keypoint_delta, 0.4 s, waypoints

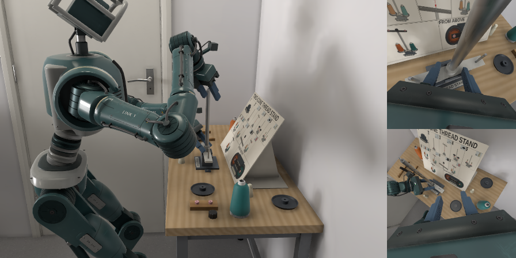R 57 242 1030, 41 79 46, 74 0 -67, 44. L 57 520 1265, 65 68 -33, -46 1 -89, 50. Base. Camera 594, 0 33 94, 100 -1 0

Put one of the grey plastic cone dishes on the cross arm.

R584619485540499480514499459 L486431540480522512480522512 B500500500
